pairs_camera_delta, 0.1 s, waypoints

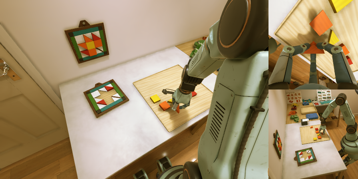R 244 98 703, 1 64 77, 66 -58 47, 22, tips 0 -19 146, 17 9 146, -17 10 146. Base. Camera 665, 0 -64 -77

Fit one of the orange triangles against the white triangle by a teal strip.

position x=-83 y=-22 z=+12 rotation rx=-0.4 ry=-10.6 rz=-12.4 grip=-15 thumb thumb_x=+0 thumb_y=+22 thumb_z=-12 index index_x=-28 index_y=-15 index_z=-19 middle middle_x=+28 middle_y=-17 middle_z=-20 | base forward=+1 left=+0 turn_left=+0.0
